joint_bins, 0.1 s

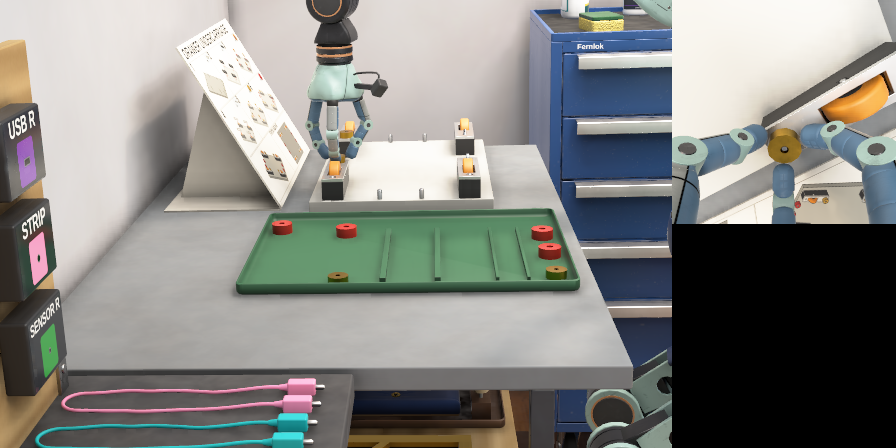R joints 3 36 75 1 57 -37, 578 -36 831, 1 0 -100, 84 55 1, 31, tips 0 -23 146, 20 11 146, -20 11 146. Torso joints 159. Base. Camera 217 1754 1238, 19 -94 -28, -98 -19 -4

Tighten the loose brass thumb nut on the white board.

128 128 128 127 128 84 55 128 128 128 128 128 128 128 128 128 128 128 128 128
